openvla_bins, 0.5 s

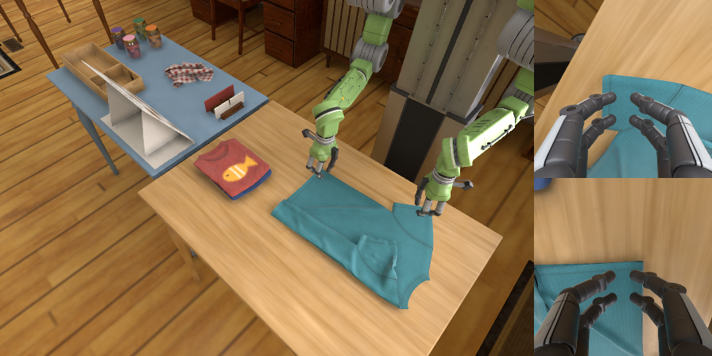R 188 -29 1198, 4 62 78, 70 -57 42, 19, tips 18 -18 147, 18 17 146, -18 17 147, -18 -17 147. L 495 92 1083, 2 63 77, -15 77 -62, 18, tips 18 17 147, 18 -17 146, -18 -18 147, -18 17 146. Base. Camera 972, -4 -63 -78

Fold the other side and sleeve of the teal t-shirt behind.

134 125 135 127 127 129 39 128 128 128 128 128 128 128 128 128 128 128 128 138 123 139 129 137 136 38 128 128 128 128 128 128 128 128 128 128 128 128 128 128 128
